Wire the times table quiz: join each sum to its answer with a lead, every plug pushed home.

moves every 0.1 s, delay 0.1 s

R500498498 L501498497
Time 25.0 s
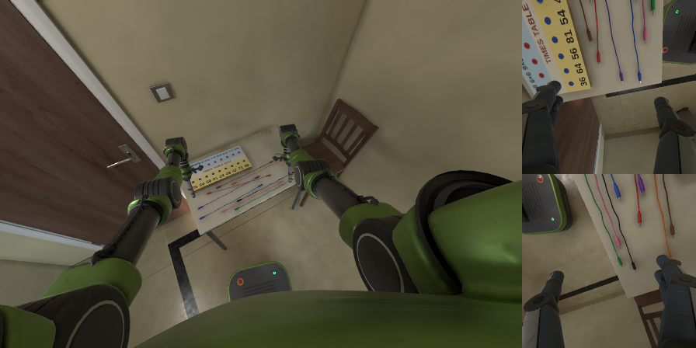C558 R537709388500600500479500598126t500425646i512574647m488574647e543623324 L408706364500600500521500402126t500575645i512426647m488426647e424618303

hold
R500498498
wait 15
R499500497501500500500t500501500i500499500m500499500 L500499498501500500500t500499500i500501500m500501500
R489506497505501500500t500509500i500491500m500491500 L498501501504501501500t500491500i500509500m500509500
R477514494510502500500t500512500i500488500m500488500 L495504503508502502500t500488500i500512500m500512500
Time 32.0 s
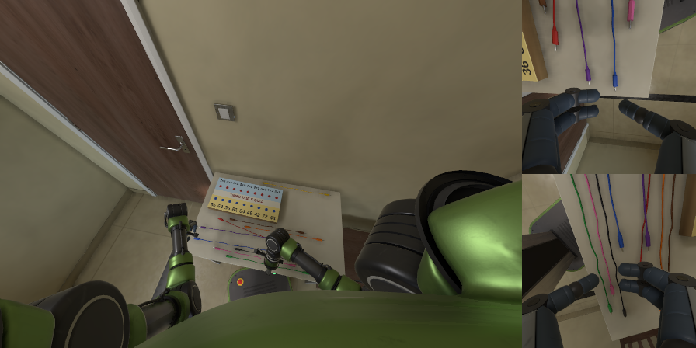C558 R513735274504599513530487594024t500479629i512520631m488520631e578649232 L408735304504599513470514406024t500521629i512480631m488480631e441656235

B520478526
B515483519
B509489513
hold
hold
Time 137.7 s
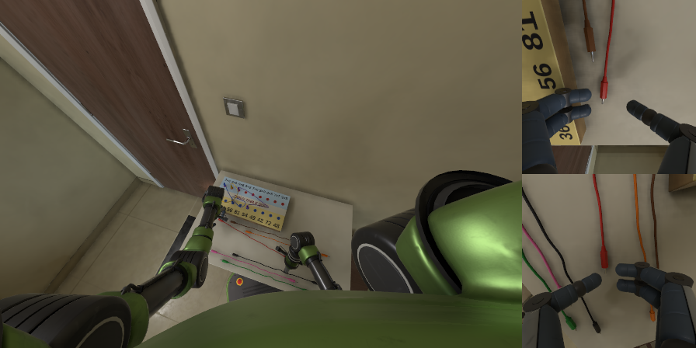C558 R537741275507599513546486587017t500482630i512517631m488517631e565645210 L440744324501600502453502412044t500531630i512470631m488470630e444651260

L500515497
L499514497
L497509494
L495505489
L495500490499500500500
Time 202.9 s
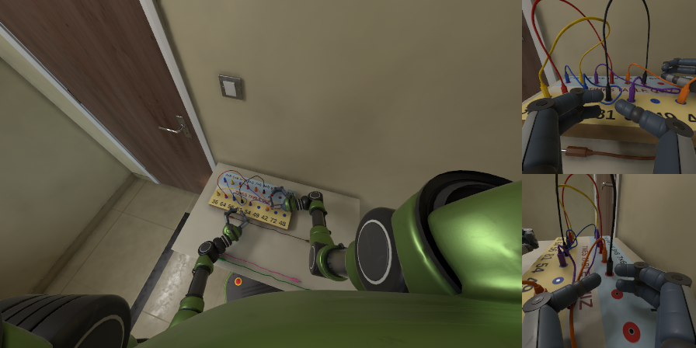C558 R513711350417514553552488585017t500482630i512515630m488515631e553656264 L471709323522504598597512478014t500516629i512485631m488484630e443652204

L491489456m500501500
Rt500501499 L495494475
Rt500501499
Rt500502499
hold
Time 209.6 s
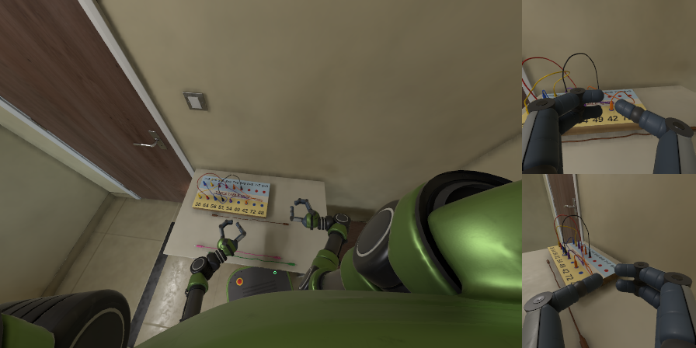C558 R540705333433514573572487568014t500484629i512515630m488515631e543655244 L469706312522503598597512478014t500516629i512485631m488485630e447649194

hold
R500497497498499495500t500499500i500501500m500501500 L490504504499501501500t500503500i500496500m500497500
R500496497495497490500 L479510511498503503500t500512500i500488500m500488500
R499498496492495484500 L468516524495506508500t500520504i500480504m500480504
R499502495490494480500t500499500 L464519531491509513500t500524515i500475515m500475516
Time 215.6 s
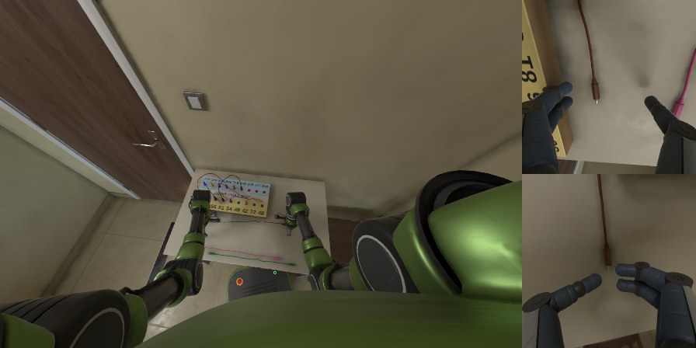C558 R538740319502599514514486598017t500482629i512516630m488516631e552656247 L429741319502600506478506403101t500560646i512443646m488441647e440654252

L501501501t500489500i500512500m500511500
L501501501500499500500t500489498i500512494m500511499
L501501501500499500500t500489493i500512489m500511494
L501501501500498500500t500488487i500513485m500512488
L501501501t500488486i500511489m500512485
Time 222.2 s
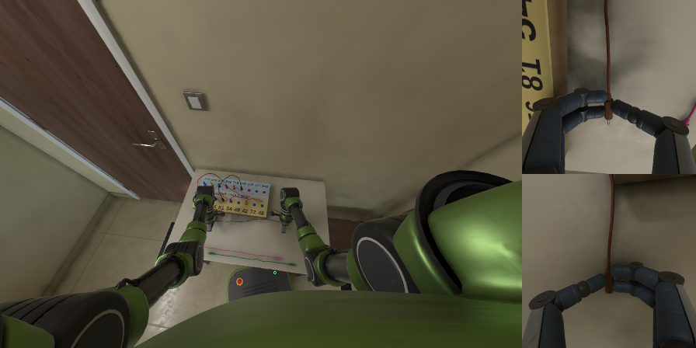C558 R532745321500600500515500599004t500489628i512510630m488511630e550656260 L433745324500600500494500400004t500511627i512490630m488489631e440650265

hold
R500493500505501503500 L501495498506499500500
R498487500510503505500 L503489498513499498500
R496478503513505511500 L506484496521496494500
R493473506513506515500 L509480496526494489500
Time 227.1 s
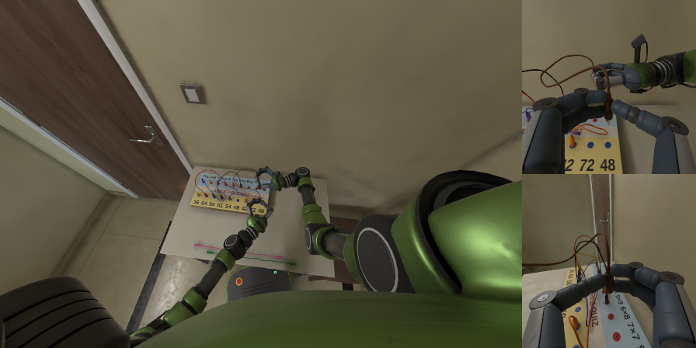C558 R494689366408506539539493592004t500489628i512510630m488511630e551653280 L500689332516501599598508484004t500511627i512490630m488489631e431654212

R500526498e500528500 L500526499e500528500
R500526498e500528500 L500526499e500528500
R500527499e500528501 L500527499e500528500
R500527499e500528501 L500527499e500528500
R500528499e500528501 L500528499e500528501
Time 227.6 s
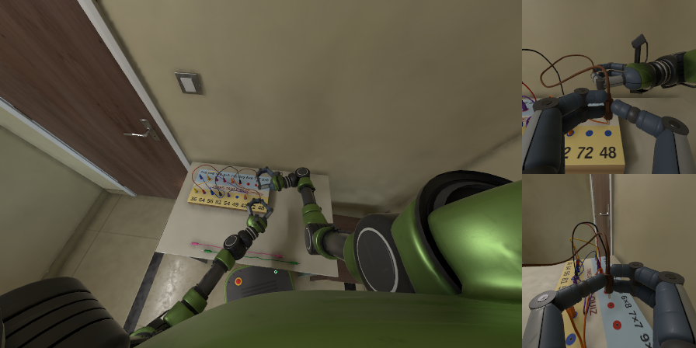C558 R494689366408506539539493592004t500489628i512510630m488511630e551653280 L500689332516501599598508484004t500511627i512490630m488489631e431654212

R500526499e500528500 L500527499e500528500
R500527499e500528500 L500528499e500528500
R500526499e500528501 L501527499e500528500
R500526499e500528500 L500526499e499528500
R500522499e500528499 L500522499e499528499
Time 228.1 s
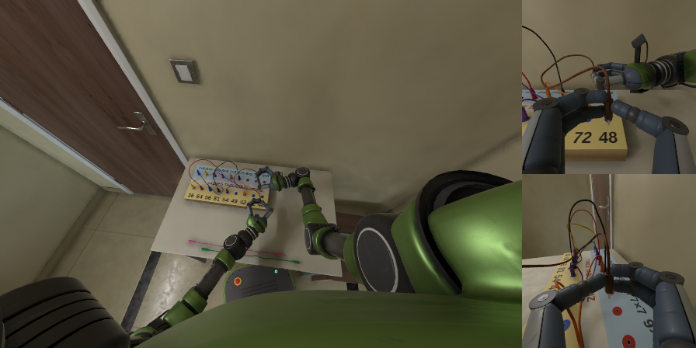C558 R494689366408506539539493592004t500489628i512510630m488511630e551653280 L500689332516501599598508484004t500511627i512490630m488489631e431654212

R500516499e500523498 L500516499e498522498
hold
hold
hold
hold
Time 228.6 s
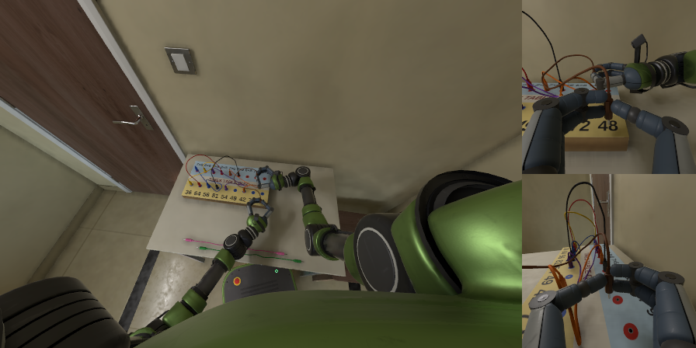C558 R494687366408506539539493592004t500489628i512510630m488511630e551653279 L500687332516501599598508484004t500511627i512490630m488489631e431654212

hold
hold
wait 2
R485501506 L502501515500499500500
R471504512 L504504530
R462506516 L505506541
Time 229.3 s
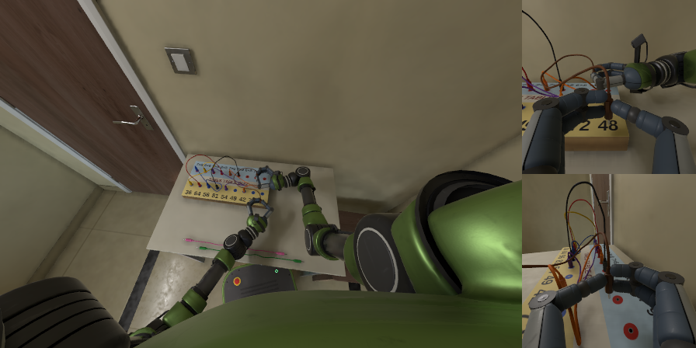C558 R493687366408506539539493592004t500489628i512510630m488511630e551653279 L500687333516501599598508484004t500511627i512490630m488489631e431654212

R464509515 L505508539
R474507511 L504507528
R484506506 L502505516
L501503507
L500501502500500501500
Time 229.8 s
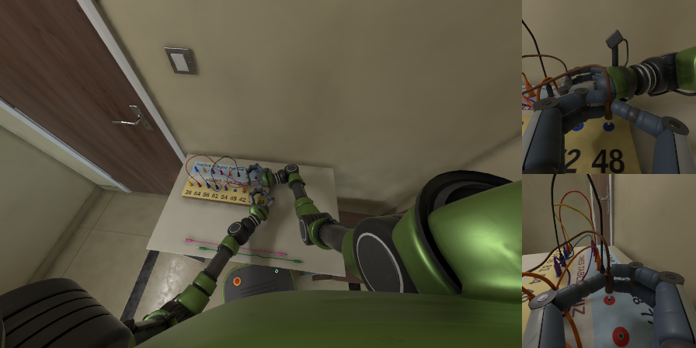C558 R481690371408506539539493592004t500489628i512510630m488511630e547650288 L502690346515501599599508485004t500511627i512490630m488489631e439656223

hold
hold
hold
hold
R499501498501500499500 L500502499500500499500
R499503498 L501504499
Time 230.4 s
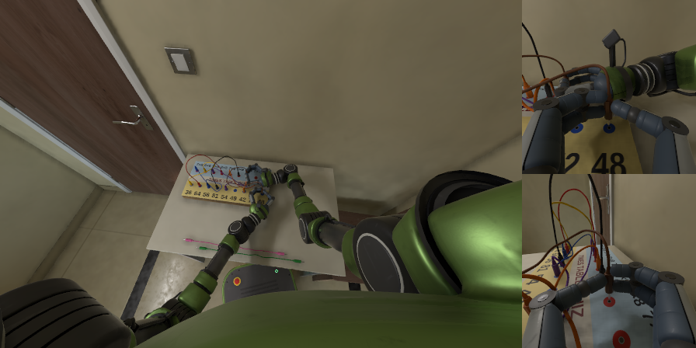C558 R480691372408506539539493592004t500489628i512510630m488511630e547650288 L502690347515501599598509485004t500511627i512490630m488489631e439656223

R499505498 L501506500
R500506499 L501507500500500499500
R501506499499500498500 L500507499499500499500
R502506499498500497500 L500506499
R502506499498500495500 L500506498498500500500
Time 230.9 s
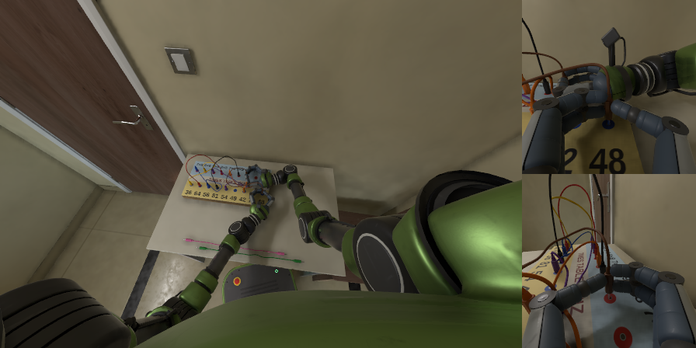C558 R480693372408507539539492592004t500489628i512510630m488511630e547649289 L502693347515502599599507485004t500511627i512490630m488489631e440656224

R502507498498500494500 L500507498
R502506498498500495500 L500507498
hold
hold
hold
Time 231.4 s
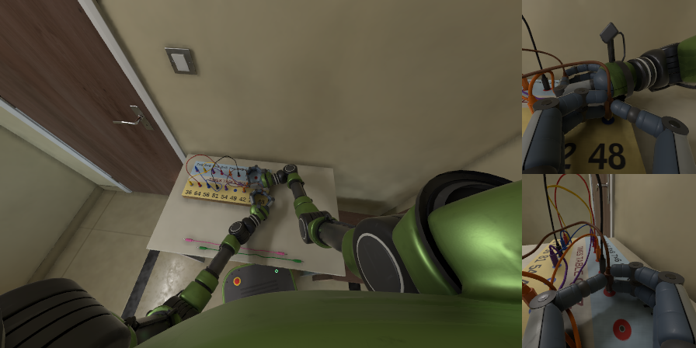C558 R481695372409513539538492592004t500489628i512510630m488510630e547650289 L503694347515503599599507485004t500511627i512490630m488489631e440656225

R500504499501500499500t500509495i500492496m500491496 L499505499499500502500t500491495i500508496m500509495
R500507498503499498500t500514490i500488493m500487493 L500508499500500503500t500486491i500512493m500513492
R500509498503499498500i500487493 L500510499500500504500m500514492
R500511498503499498500t500514490m500487492 L500513499500500504500t500486491i500513493
R500512498t500513492 L499515498
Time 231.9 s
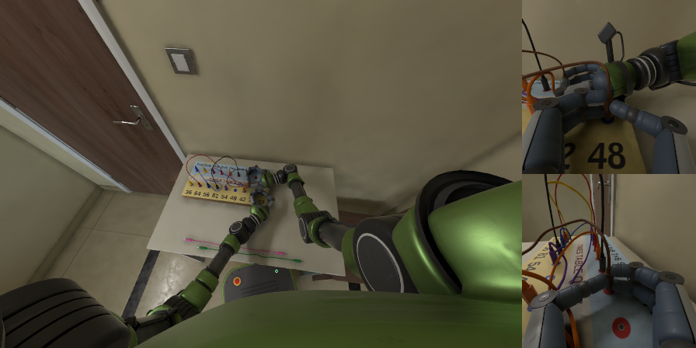C558 R481696372409514539537489592002t500491626i512510630m488510631e547649290 L503695348515503599598510485003t500509626i512489630m488489631e440656226

R500512498 L499516498
R500512498i500486492 L499513499
hold
hold
hold
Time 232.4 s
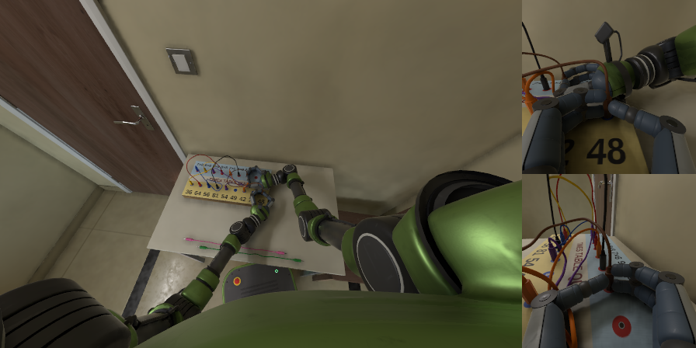C557 R481697373409513539537487592002t500491626i512511630m488510631e547649292 L503697349515502599598512485002t500508626i512488631m488488631e441656228

R500506498i500486492 L499506499m500515491
R500501498t500508495i500490494m500491494 L499501499t500493496i500511494m500511494
R500500498t500500501i500498498m500499498 L499500499t500502501i500503498m500503497
R501500498t500493503i500503500m500504500 L499500499t500508503i500498499m500498499
R505499496t500492504i500504500m500505500 L498499494t500508504i500497500m500497499
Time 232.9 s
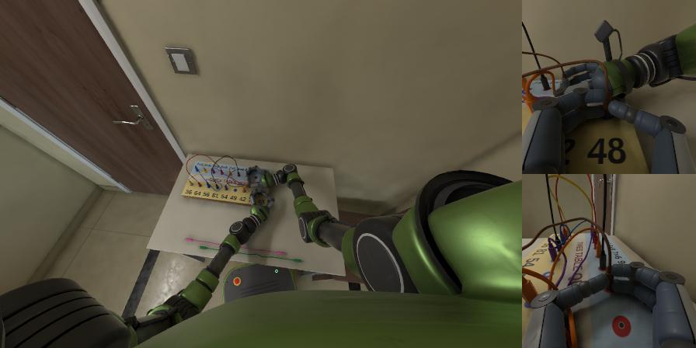C558 R481696372409514538537488592004t500490627i512512631m488511630e547650289 L503696347515504599598512484004t500509626i512488631m488488631e440656225

R512497493t500493503i500504500m500505500 L498497486t500508504i500497500m500497500
R525491488t500497501m500502500 L496492473t500503502m500498500
R535487484i500501500 L495487459t500501500
R530488486t500501500 L493484447t500499499
R518493491i500499500 L491484441
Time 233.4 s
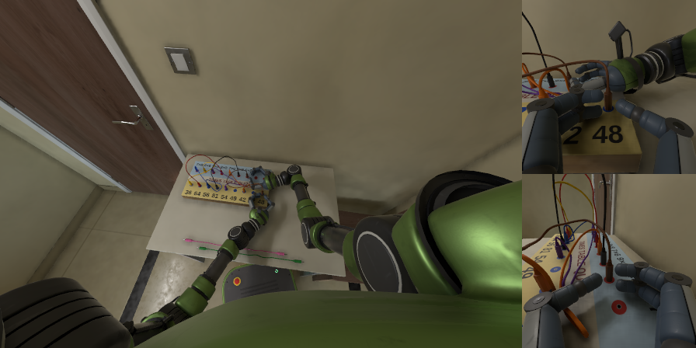C558 R487695368409515538537488592015t500483630i512516631m488515630e549651283 L502695340515504599598512485015t500517630i512484631m488485631e436655219

L490485441i500501500
L490486444
L493489455
L496493472
L498497487
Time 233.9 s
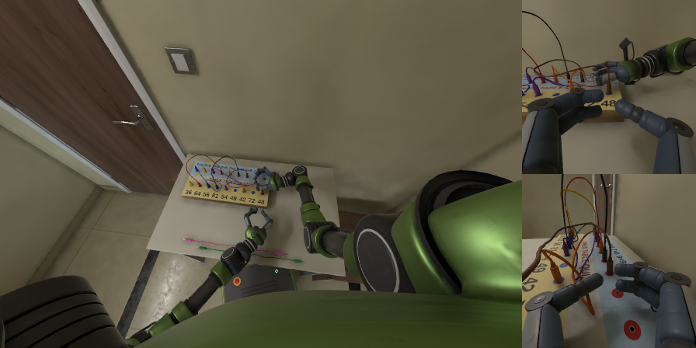C558 R492693367409514538537488592014t500484630i512515631m488515630e550652281 L498689318515504599598512485014t500516629i512485631m488485631e421650205

hold
hold
hold
R518496491500505500500
R537492483500510500500
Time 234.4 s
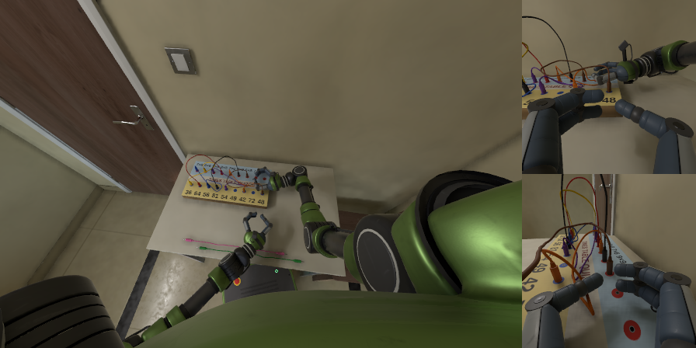C558 R492693367409514538537488592014t500484630i512515631m488515630e550652281 L498688315515504599598512485014t500516629i512485631m488485631e418649204

R553489476500514500500
R555489472500514500500t500498500
R543492475t500495501
R524493487501506501500t500498500
R508497496
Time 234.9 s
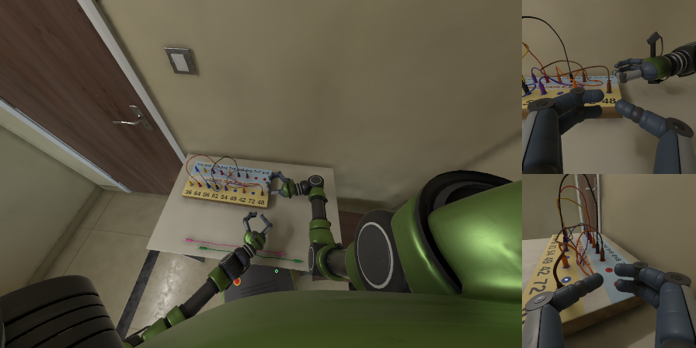C558 R509689359416515552551488585014t500484630i512515631m488515630e552656264 L497688315515504599598512485014t500516629i512485631m488485631e418649205

hold
hold
hold
R520495490500505500500
R536492483500509500500
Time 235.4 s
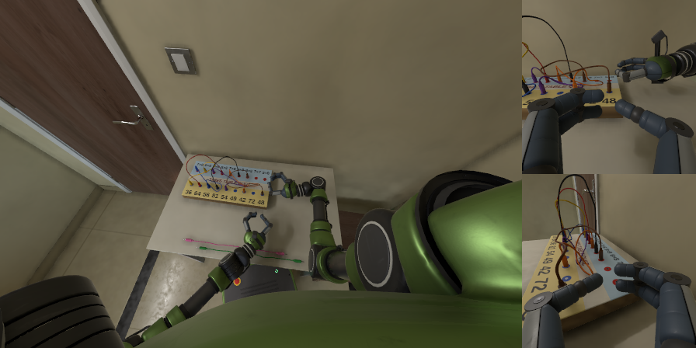C558 R511689359417514554552488584014t500484629i512515631m488515630e552656262 L498688315515504599598512485014t500516629i512485631m488485631e419649204

R537492482500509500500
hold
hold
hold
hold
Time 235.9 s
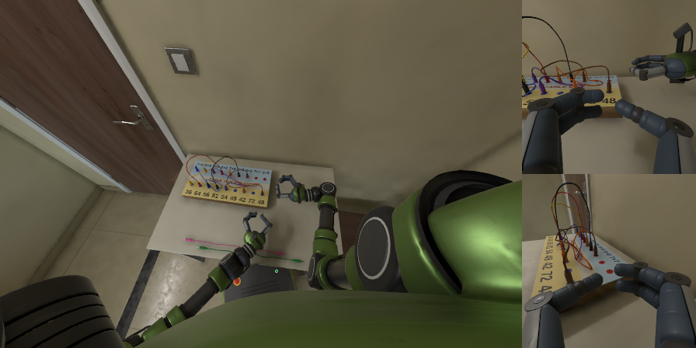C558 R521687354422514560559488580014t500484629i512515631m488515630e551656255 L498688315515504599598512485014t500516629i512485631m488485631e418649205

hold
R500498499 L500498499
R500494499e500495500 L500494499e500495500
R500487499e500488500 L500487499e500488500
R500479499e500480500 L500479499e500480500
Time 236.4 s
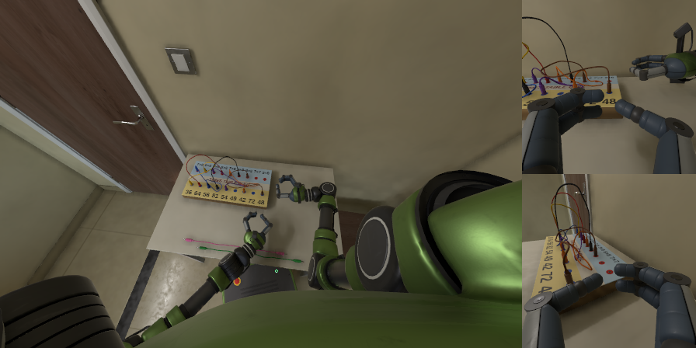C558 R521687354422514560559488580014t500484629i512515631m488515630e551657254 L498688315515504599598512485014t500516629i512485631m488485631e418650204

R500472499e500475499 L500472499e499475499
R500467499e500473499 L500467499e499472499
R500468499e500472499 L500468499e499472499
R500470499e500472499 L500470499e500472500
R500472499e500472500 L500472499e500472500
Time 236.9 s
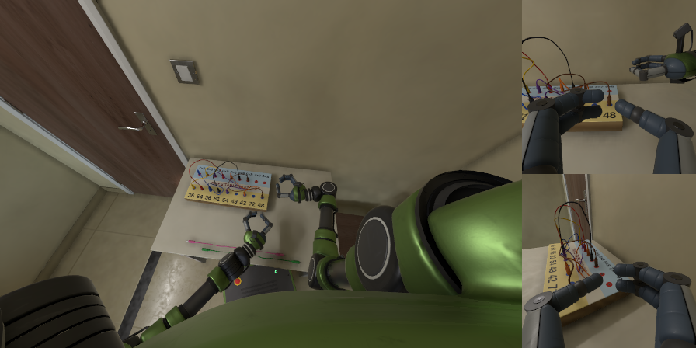C558 R521685354422514560559488580014t500484629i512515631m488515630e551657254 L498686315515504599598512485014t500516629i512485631m488485631e418650204

R500472500e500472500 L500472500e500472500
R500471500e500472500 L500471500e500472500
R500471500e500472500 L500471499e500472500
R500471499e500472500 L500472499e500472500
R500473499e500472500 L500473499e500472500
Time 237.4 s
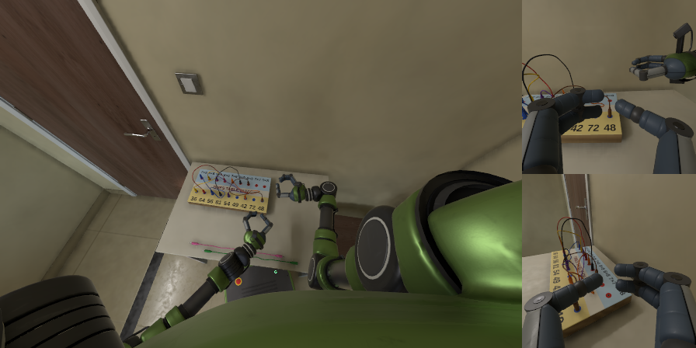C558 R521685354422514561559488580014t500484629i512515631m488515630e551657254 L498686315515504599598512485014t500516629i512485631m488485631e418650204

R500472499e500472500 L500473499e501472500
R500472499e500472500 L500472499e500472500
R500472499e500472500 L500472499e500472500
R500473499e500472500 L500473499e500472500
R500476499e500472501 L500476499e501473501
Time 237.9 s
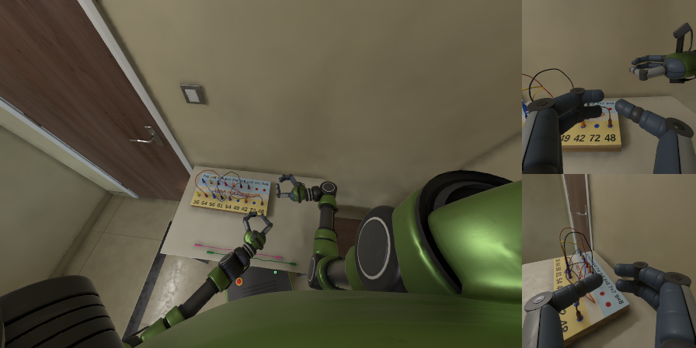C558 R521685354422514560559488580014t500484629i512515631m488515630e551657254 L498686315515504599598512485014t500516629i512485631m488485631e418650204

R500482499e500476501 L500482499e502477502
R500489499 L500489499
hold
hold
hold
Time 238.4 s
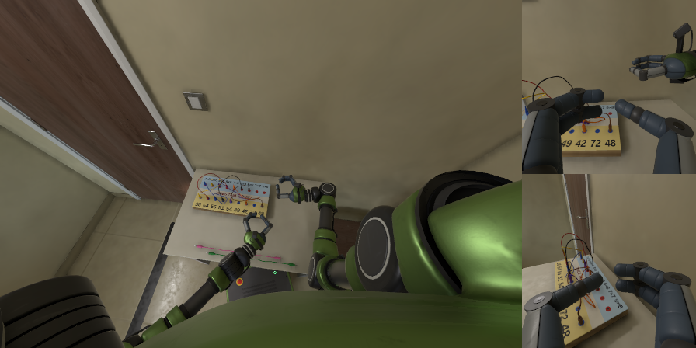C558 R521687354422514561559488580014t500484629i512515631m488515630e551656254 L498688315515504599598512485014t500516629i512485631m488485631e418649204

R494502491497499497500t500499500i500502500m500501500 L488500494t500501500i500498500m500499500
R488507482494497494500 L478501488500501501500
R482514472490496490500t500499500i500501500 L473503486499502502500
R480520466489495487500 L477504487498503504500t500501500
R480525461488495486500 L482505490496504505500
R483528460488495485500 L485505492495505507500
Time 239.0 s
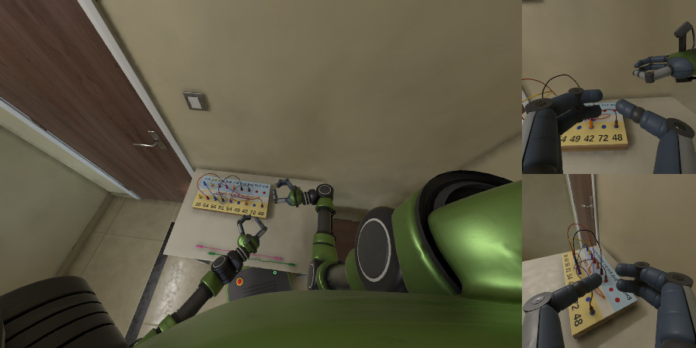C558 R516691347421526556555490583016t500483629i512516631m488516631e550656249 L491689312517505598598514483016t500517629i512483631m488484631e418647197

R486529458488494485500 L485507492494507508500
R489530457488494485500 L483509491492508511500
R492529456488494484500 L478513489490511514500
R494528456489495484500 L473515487488513517500
R497528456489495483500 L468519485486514519500
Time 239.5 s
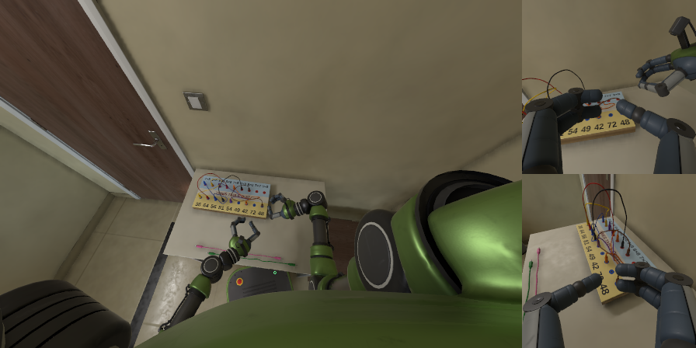C558 R510704331426551544547494588017t500483629i512516631m488516631e549655239 L484692308525515596593523472017t500518629i512483631m488484631e426644187

R500529457490495482500 L466521484484515521500
R504531463490494481500 L463524486483516522500
R507533468491494480500 L461527490482517523500
R510532470492494480500 L458531498482518523500
R513530468492494480500 L457533503483518522500
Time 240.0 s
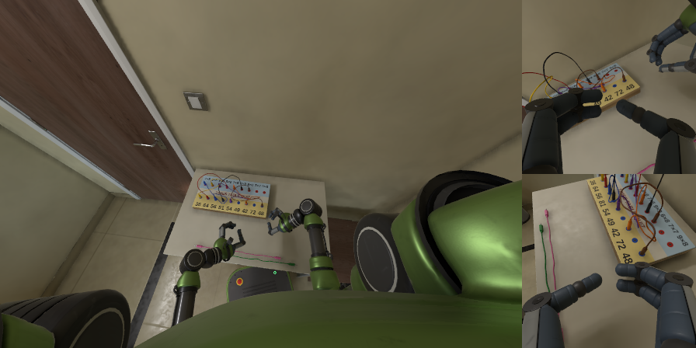C558 R510716315439573530539496592017t500483629i512516631m488516631e550653231 L471701303536542583576539447017t500518629i512483631m488484631e450644185

R515524461494495481500 L458531500483518522500
R517518454495495482500 L462527490483518523500
R519512447496496483500 L467522477483518524500
R522508445496496483500 L472518467483519524500
R525508448497495483500 L473519467483519524500
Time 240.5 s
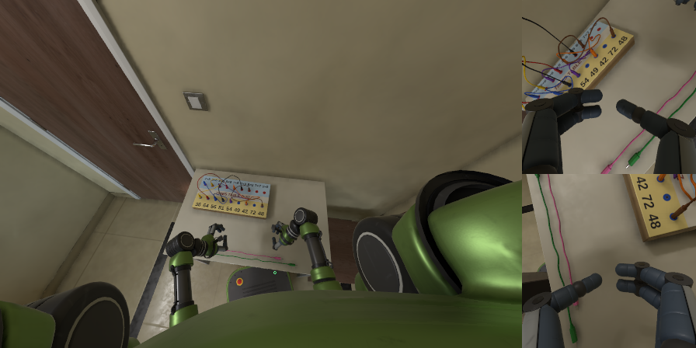C558 R517727298458589519531495595017t500483629i512516631m488516631e554651222 L455714299536571561546543422017t500518629i512483631m488484631e454650199

R528509452498495482500 L473523473483519523500
R531512459498494481500 L472528481482519524500
R534514463499494480500 L471531486482520524500
R536516467500494480500 L472533488482520524500
R537518470501494480500 L473535489483519523500
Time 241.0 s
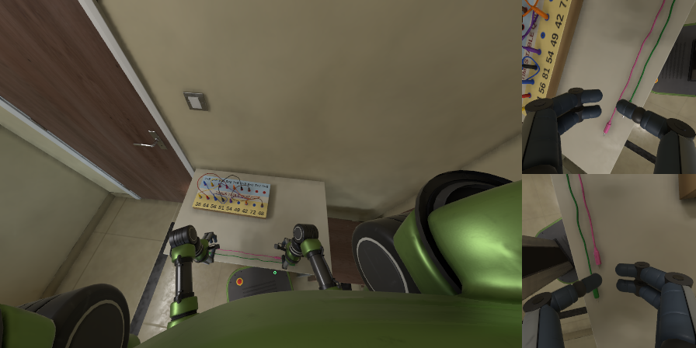C558 R528731279481597514523491597017t500483629i512516631m488516631e560645210 L443724289521592533511532406017t500518629i512483631m488484631e449652204

R532521476501495484500 L477538489487515518500
R525523483501496487500 L482539491491510513500
R515518490 L489530494
L494517497
hold
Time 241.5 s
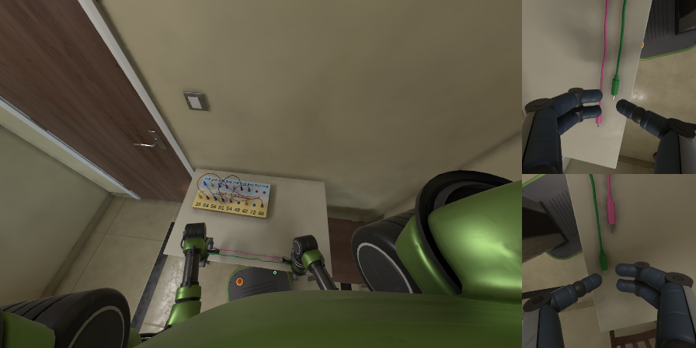C558 R541740270501599514514486598017t500483629i512516631m488516631e566642206 L433740284502599514487514402017t500518629i512483631m488484631e445654213

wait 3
R500500500
hold
R500501501 L501499501
hold
hold
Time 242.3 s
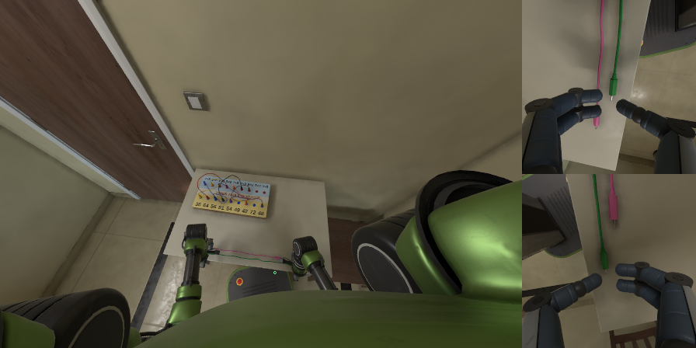C558 R541740270502599514514486598017t500483629i512516631m488516631e566642207 L433740284502599514486514402017t500518629i512483631m488484631e445654213

L500500500
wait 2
R494509500494500501500 L505509499494499501500
R489517501488500501500 L510517498488498501500
R487522502487500501500 L512522499487498501500
R490521502490500501500 L509521499490499501500
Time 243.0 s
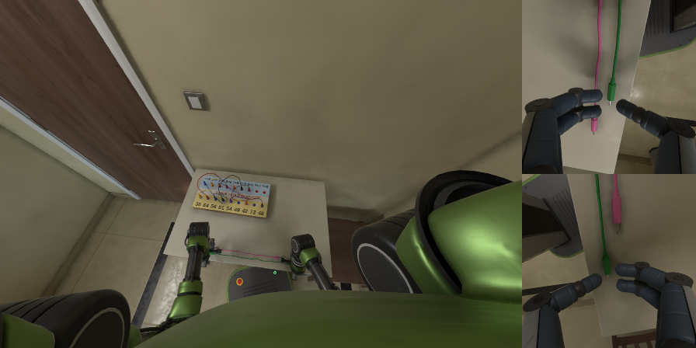C558 R539744270501600507514493599017t500483629i512516631m488516631e565644210 L435744284501600507488507401017t500518629i512483631m488484631e444655216

R495517501494500501500 L505517499494499501500
R498514500 L502514499
R500510499 L501510499
R500507499 L500507499
L500504499
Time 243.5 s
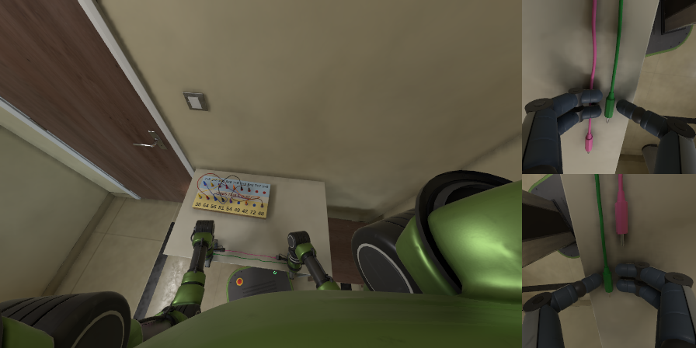C558 R538750270500600500514500599016t500483629i512516631m488516631e563648218 L436750283500600500489500401017t500518629i512483631m488484631e443656223

hold
Rt500499501
hold
hold
Rt500504501i500495500m500495500 Lt500496501i500505500m500505500
hold
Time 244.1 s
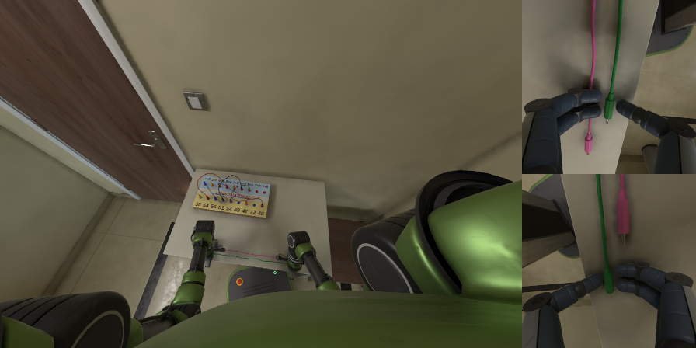C558 R537750270500600500514501599014t500484629i512515631m488515631e562648218 L436750283500600500489500401016t500517629i512484631m488484631e443656224

R500502501t500504501i500495500m500495500 Lt500496501i500505500m500505500
Rt500504501i500495500m500495500 Lt500496501i500505500m500505500
R500502501t500499501i500495500m500500499 Lt500498501i500505500m500505500
Rt500501500i500499499m500499499 Lt500501501i500505500m500500499
Rt500504497i500497497m500496497 Lt500498499i500502499m500502499
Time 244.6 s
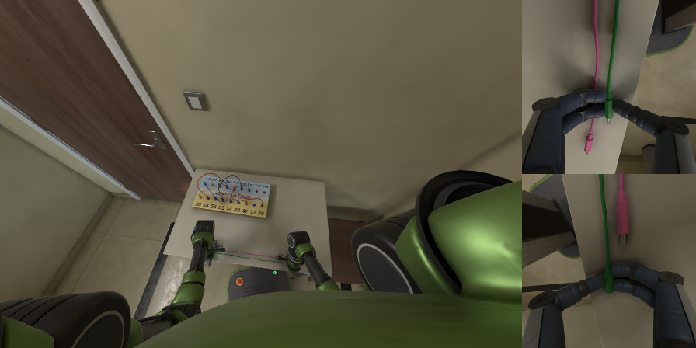C558 R537750270500600500514500599007t500487629i512510631m488512631e562648218 L436750283500600500489500401007t500513629i512489631m488489631e443656224

Rt500508495i500495496m500493496 Lt500494497i500505497m500505497
Rt500508495m500492496 Lt500490494i500507495m500508496
Ri500494497m500493497 Lm500508496
R500499500 L500500499
R499495500t500507497 L501497498t500492496
